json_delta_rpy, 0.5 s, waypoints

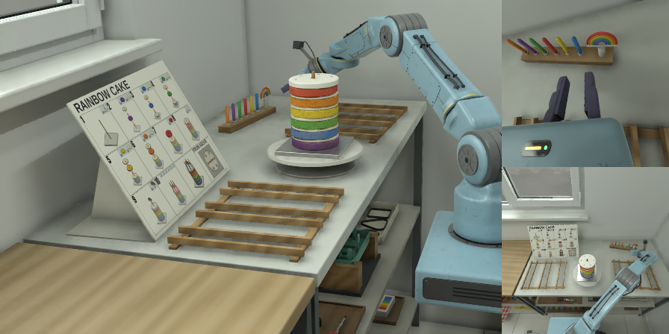R 661 -489 91, 86 6 -50, 6 -100 -3, 24. Base. Camera -19 1576 570, 35 -88 -31, -94 -35 -5

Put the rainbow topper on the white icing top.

{"arm": {"position": {"x": 34.3, "y": -34.2, "z": -31.7}, "rotation": {"roll": -0.6, "pitch": -2.4, "yaw": -7.5}}}
